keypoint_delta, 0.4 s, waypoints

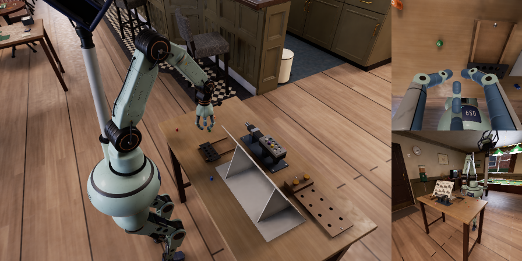R -19 902 1019, -4 100 -3, -2 -3 -100, 20, tips 0 -18 146, 16 9 147, -15 9 147. Base. Camera 1003, -5 67 74, 100 8 0

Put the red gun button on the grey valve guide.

R362526571502500506513502506t500500500i500500500m500500500 B500500500
